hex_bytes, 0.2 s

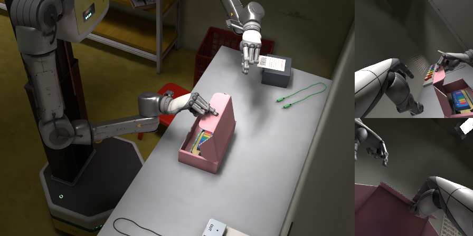R 154 1103 1005, 86 36 -35, 33 -93 -14, 0, tips 18 46 133, 18 62 137, 7 48 68, -11 46 60. L 273 1046 1175, -9 77 -63, 3 64 77, 49, tips 11 -6 134, 16 -96 136, 7 -47 80, -11 -44 71. Base. Camera 2152, 2 74 67, 100 -3 0

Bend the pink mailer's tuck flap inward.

7FA7FE80A7F87F57FEFFF8008008008008008008008008008008008007FC801802800800800876800800800800800800800800800800800800800800800
